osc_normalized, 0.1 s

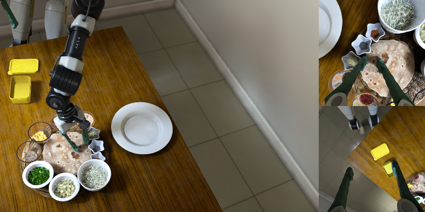R 352 32 246, 0 0 -100, 0 100 0, 124. L 682 466 31, 12 28 -95, 82 -57 -7, 33. Camera 1305 736 1202, -60 -1 -80, -19 97 13

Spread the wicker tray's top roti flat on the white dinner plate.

[0.000, 0.000, 0.000, 0.000, 0.000, 0.000, -1.00, 0.027, -0.004, 0.002, 0.000, 0.000, 0.000, 0.35]
